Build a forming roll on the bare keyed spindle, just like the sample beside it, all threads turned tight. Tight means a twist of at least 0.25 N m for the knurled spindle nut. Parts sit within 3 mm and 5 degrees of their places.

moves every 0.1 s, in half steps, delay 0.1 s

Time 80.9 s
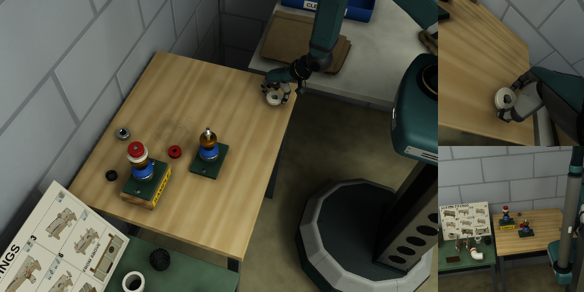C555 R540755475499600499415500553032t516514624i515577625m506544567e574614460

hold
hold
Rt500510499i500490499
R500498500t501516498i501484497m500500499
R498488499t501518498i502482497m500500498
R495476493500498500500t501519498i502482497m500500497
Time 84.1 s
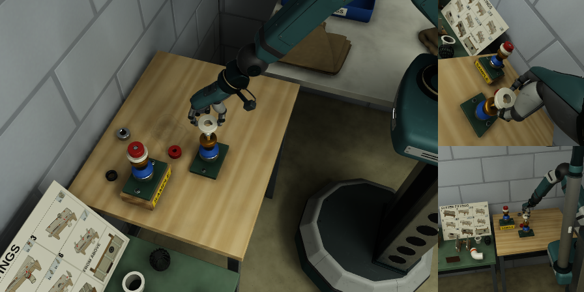C555 R487715416500600499400500499031t515515624i515576625m506545563e576598422

R498524499
R500530500
R500532500
R500530500
R500528500
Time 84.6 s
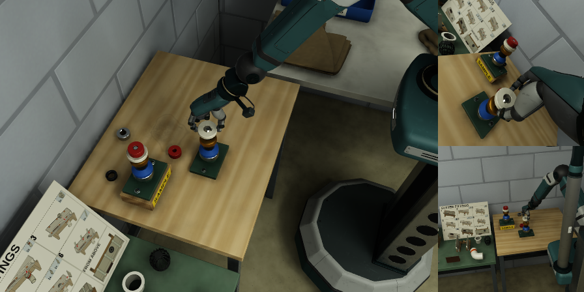C555 R487722415500600499400500499031t515514624i515576625m506545563e572603421

R500520500
R500514500
hold
hold
Rt501514498i502486498
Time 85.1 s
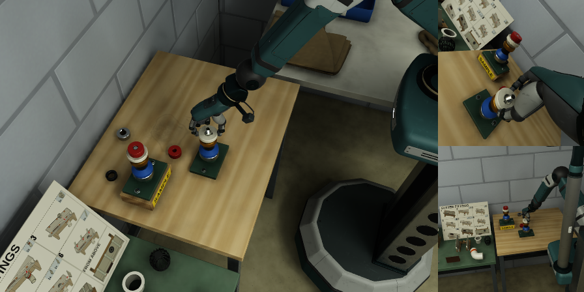C555 R487725416500600499400500499031t515514624i515576625m506545563e571604421

R500500500t500505500i500495500
Rt500499500i500501500
R500498500t500497500i500503500
Rt500495500i500505500
R500496500t501493500i501509500m500499505
R499492502498504496500t501496500i501507500m500498507
R499488502494510492500t500499500i500503500m500498508
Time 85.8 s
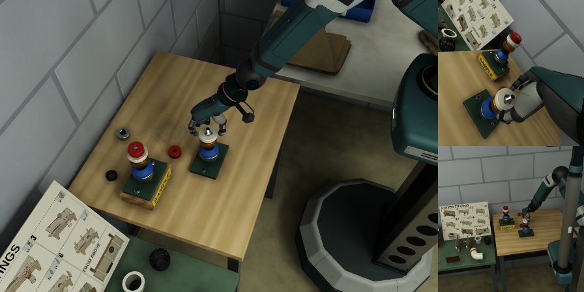C555 R487725415500600499400500499042t515507624i515584626m507545566e571604421

R495474503486522486500t500501500m500500506
R491460505481532482500m500500504
R485452509475542480500
R481452513474552478500t500501500
R477462515473556483500m500500501
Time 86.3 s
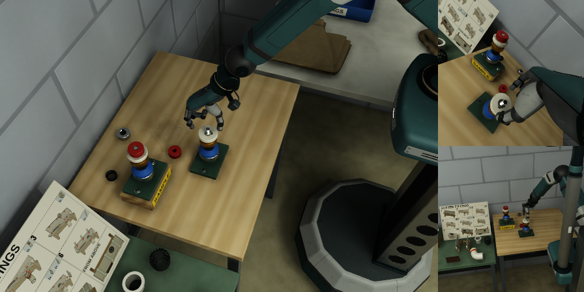C555 R485716416512597480405517526042t515508624i515585626m506543574e573602423

R474476515476554488500
R482488509485536493500
R493496505
hold
hold
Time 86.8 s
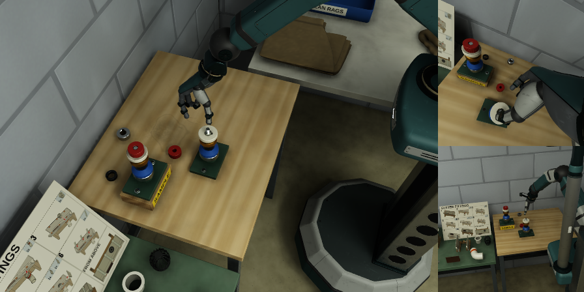C555 R480711418511592463419530551041t515508624i515585626m506543574e572603424

R490508502498502499500t500505500i500495500
R479520506497508497500t500511500i500489500
R464536512494514498500t500511500i500489500
R453552516493522499500t500510500i500487500
R449572518490528500500t500509500i500487500
